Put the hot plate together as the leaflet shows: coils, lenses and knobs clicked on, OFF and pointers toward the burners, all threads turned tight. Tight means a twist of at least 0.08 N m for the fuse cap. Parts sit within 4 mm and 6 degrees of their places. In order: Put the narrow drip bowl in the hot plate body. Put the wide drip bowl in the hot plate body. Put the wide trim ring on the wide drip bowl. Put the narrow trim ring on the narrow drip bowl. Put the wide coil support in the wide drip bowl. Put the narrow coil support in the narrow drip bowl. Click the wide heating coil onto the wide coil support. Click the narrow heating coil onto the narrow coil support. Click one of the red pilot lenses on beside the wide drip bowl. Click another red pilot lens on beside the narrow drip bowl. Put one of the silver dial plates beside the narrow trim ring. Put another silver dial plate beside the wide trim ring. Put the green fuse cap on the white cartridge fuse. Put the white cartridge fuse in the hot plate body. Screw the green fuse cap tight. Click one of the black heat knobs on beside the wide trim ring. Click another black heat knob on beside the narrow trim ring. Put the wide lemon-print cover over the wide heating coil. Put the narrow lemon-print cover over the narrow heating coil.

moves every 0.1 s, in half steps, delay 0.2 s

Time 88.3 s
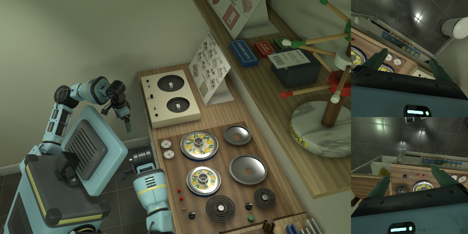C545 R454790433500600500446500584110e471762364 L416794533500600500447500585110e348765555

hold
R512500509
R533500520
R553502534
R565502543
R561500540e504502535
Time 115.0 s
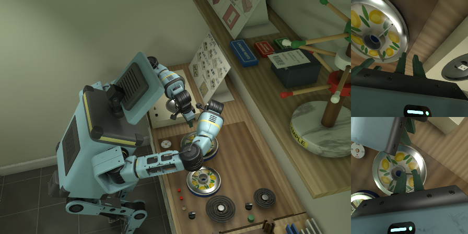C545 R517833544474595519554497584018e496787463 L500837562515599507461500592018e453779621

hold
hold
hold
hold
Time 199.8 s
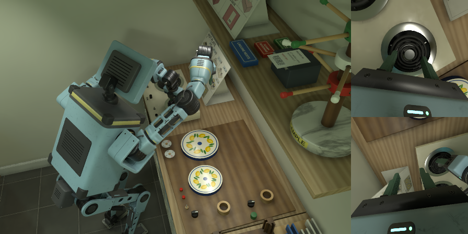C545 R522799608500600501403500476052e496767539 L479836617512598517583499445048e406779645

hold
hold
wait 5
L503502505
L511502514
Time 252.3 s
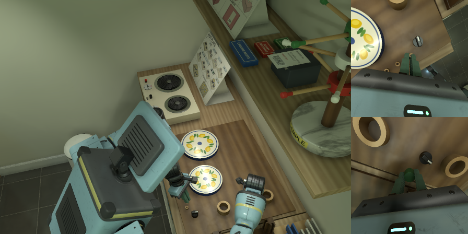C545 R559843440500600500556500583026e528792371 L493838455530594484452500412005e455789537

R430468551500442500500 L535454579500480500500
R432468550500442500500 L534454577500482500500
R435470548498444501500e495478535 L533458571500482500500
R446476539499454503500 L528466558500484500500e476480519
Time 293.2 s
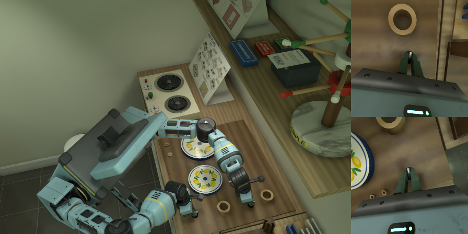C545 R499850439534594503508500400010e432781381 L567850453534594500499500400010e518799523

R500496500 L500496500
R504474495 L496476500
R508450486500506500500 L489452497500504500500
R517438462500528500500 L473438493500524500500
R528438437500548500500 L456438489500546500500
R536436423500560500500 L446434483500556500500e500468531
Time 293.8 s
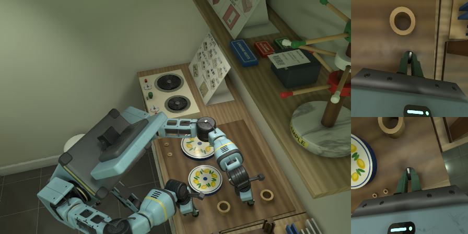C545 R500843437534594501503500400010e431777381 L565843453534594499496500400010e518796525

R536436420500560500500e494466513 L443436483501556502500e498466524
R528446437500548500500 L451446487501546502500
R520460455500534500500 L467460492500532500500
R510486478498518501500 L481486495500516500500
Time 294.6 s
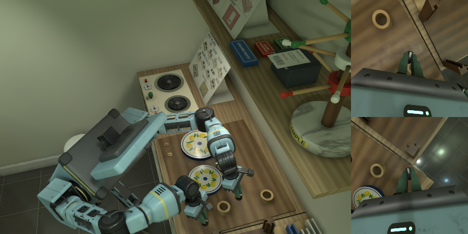C545 R509825417530594483452500412010e429769384 L550826449529594483448500414010e517789531

hold
B499501504
B498502511
B497504519
B496505526
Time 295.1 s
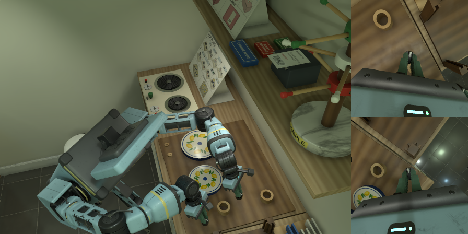C545 R510826419530594484453500412010e431769385 L551826451529594483450500414010e517789534

B494507534
B493508541
B492510548
B490511554
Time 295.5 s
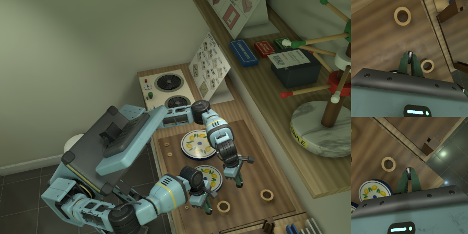C545 R516826435532594487462500407010e440769394 L553826472531594486458500409010e511789550

B489512559
B488512565
B488513570
B487514574
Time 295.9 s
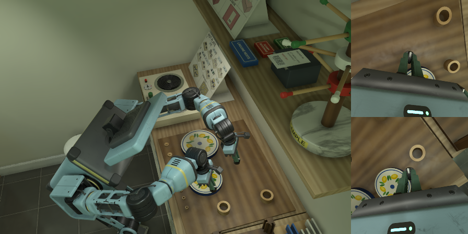C545 R523826466533594493479500402010e455769412 L553826509533594492475500403010e498789578

B486515577
B486515580
B485515582
B485516583
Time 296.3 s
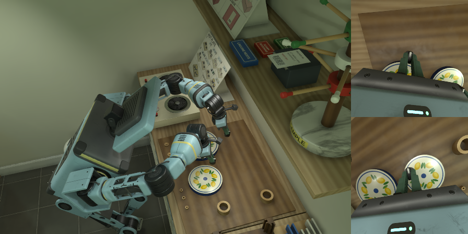C545 R523826508534594500502500400010e470769439 L543826556534594499498500400010e473789611

B485516584
B485516584
B485516583
B485516581
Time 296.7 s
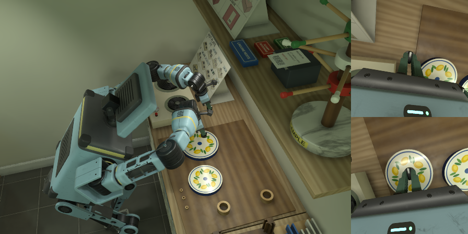C545 R513826552533594509527500404010e478769472 L520826603533594508523500403010e438789639

B486515579
B486514577
B487514573
B488513568
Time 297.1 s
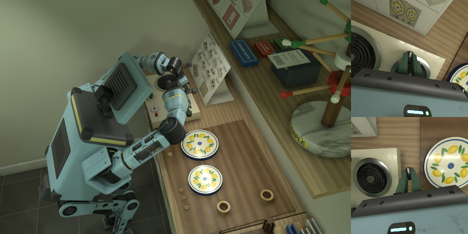C545 R493826590530594516549500413010e478769504 L487826641530594516545500411010e400789657

B489512563
R502500499 B490511558
B491510552
B492509546
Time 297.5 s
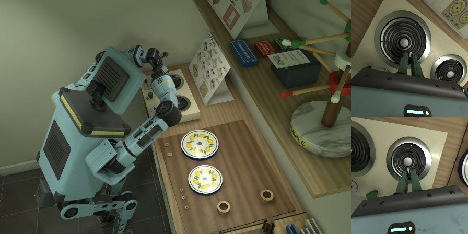C545 R470825616526594522565500424010e472769529 L455826665527594521562500421010e366789664

B493508539
B495507532
B496505524
B497503516
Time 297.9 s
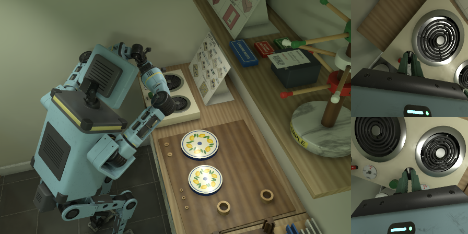C545 R454825630524594525574500432010e466769545 L432826677524594524571500429010e345789665

B498502508
hold
hold
hold
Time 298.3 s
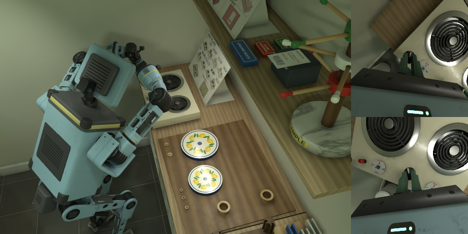C545 R449825633523594526576500435010e464769548 L426826680523594525573500432010e339789665

R499486487500506500500 L503488489500506500500
R498476473500514500500 L506476478500512500500
R497480453500530500500 L511480463500528500500
R495494438500546500500 L515492451500544500500
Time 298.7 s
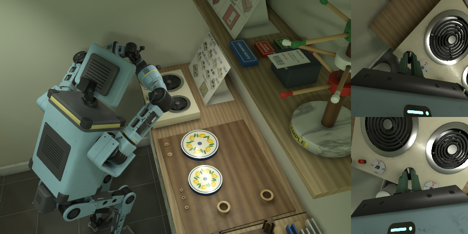C545 R449823631524594525572500431010e465767546 L427824678524594524570500429010e340788665

R495502426498554501500 L517502446500552500500
R496506423498554501500e516496476 L516506444498552501500
R496508435498548501500e518506483 L514508452498546501500
R496512451498540501500e507500491 L511512463499536498500
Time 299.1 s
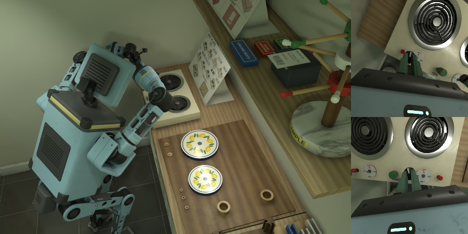C545 R448823616531594515543500410010e467763541 L430823667530594514541501409010e340789665

R497524467500524500500 L507524477499520498500
R499534482500508500500 L503534486
R500524493 L503524493
R499510498
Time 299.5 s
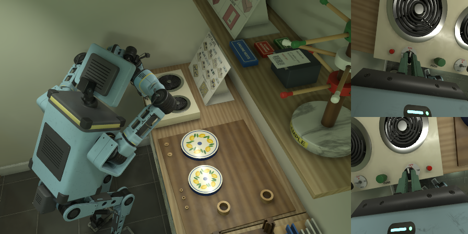C545 R447827608533594509525500403010e469764539 L432828661533594508525500403010e340792665

hold
hold
hold
hold
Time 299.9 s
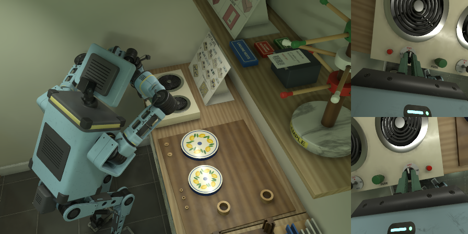C545 R447829608533594508525500403010e469765539 L432829661533594508525500403010e340792665

hold
R500510500 L498510501
R500520500497500499500 L498520501
R500520500 L498522501
R500514500 L498516501
R500508500 L500508500
L500504500503500501500
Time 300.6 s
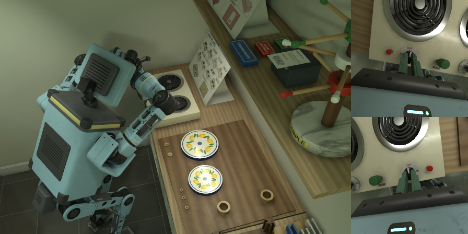C545 R447832608533594507525499403010e469767540 L432832661533594508525500403010e340794666

hold
L500500500500500500500
R501502502
R501506502 L500506500
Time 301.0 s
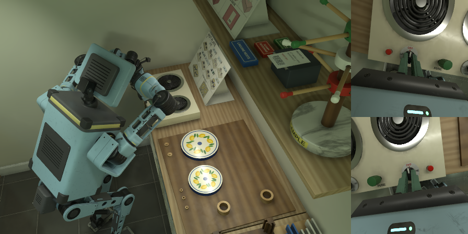C545 R447833607533594507525499403010e469767541 L432833661532594509525501403010e340794666

R500512500 L500514500
R500520500 L498522501
R502524499 L498524501
R501528497 L497534502
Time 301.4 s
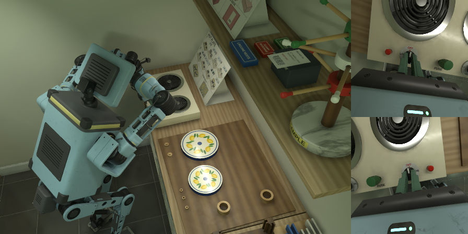C545 R447834607533594507525499403010e470768541 L432835661533594509525501403010e339795666

R501540497 L497546502
R501542497 L497548502
R501540497496498505500
hold
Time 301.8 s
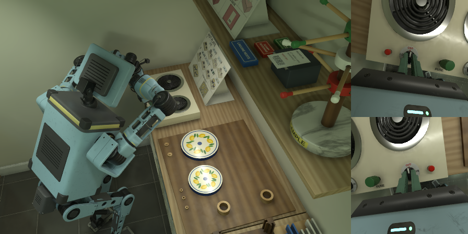C545 R447835607535593509525500403010e470768541 L432835661535593510525501403010e338796666

hold
R502524499 L498526501e506498499
R503508501 L500510500
R501500502 L502500499
